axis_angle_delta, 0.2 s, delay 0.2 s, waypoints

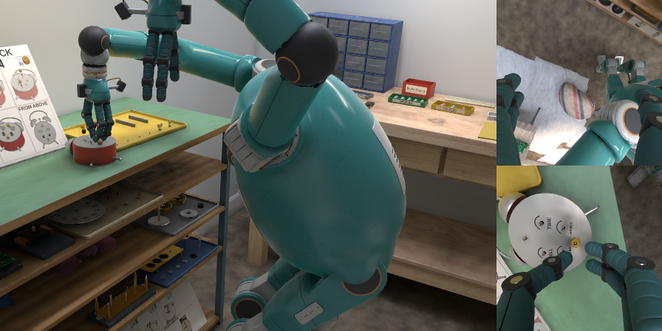R 520 -33 86, 1 0 -100, -77 64 -1, 14, tips 0 -16 146, 12 15 147, -12 15 147. L 249 362 328, 0 0 -100, 0 -100 0, 126, tips 0 75 145, 12 -74 147, -12 -74 147. Base. Camera 14 1334 559, 8 -93 -36, -99 -11 6

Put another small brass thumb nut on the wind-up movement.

right position: 1.4 -3.4 2.0; rotation: 0.15 -0.88 -0.46 0.2; gripper: 1.4; thumb: 0.0 0.0 -0.1; index: 0.0 0.0 0.0; middle: 0.0 0.0 0.0
left position: 0.0 0.0 0.0
base: 0.0 0.0 0.0
